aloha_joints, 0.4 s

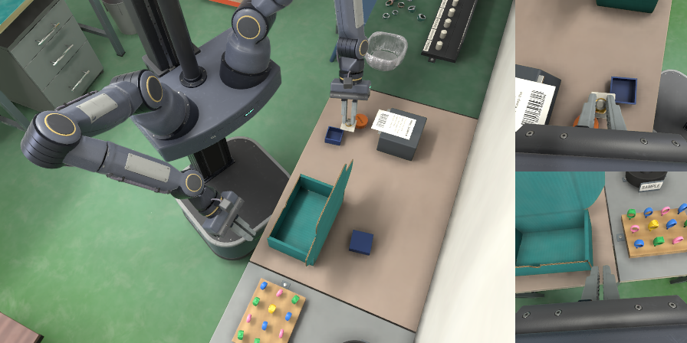R joints 40 41 36 124 33 -20 94, 498 -189 109, 61 28 -74, 41 -91 0, 6. L joints 35 29 1 127 64 14 23, 388 281 72, 38 -34 -86, -81 -56 -13, 15. Torso joints 579. Base. Camera 921 -351 1179, -45 24 -86, 62 78 -10
[0.610, 0.509, 0.022, 2.211, 1.120, 0.252, 0.408, 0.14, 0.707, 0.723, 0.624, 2.160, 0.574, -0.342, 1.641, 0.05, 0.579, 0.000, 0.000, 0.000]

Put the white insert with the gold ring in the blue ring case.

[0.871, 0.541, 0.380, 2.286, 1.512, 0.021, -0.040, 0.10, 0.706, 0.722, 0.623, 2.159, 0.575, -0.339, 1.641, 0.07, 0.579, 0.000, 0.000, 0.000]
